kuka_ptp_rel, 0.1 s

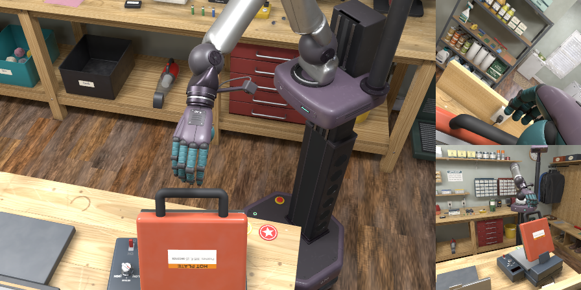R joints 8 29 33 83 26 26 -52, 632 263 472, 20 22 -96, 64 71 29, 57, tips 15 11 125, 21 83 125, 4 83 125, -12 84 122, -28 85 109. Torso joints 924. Camera 942 819 1209, -37 -59 -72, -84 54 0

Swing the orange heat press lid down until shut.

PTP_REL {A1 0.43, A2 2.48, A3 1.42, A4 -0.90, A5 -0.07, A6 0.19, A7 -2.80}
GRIP(57.2)
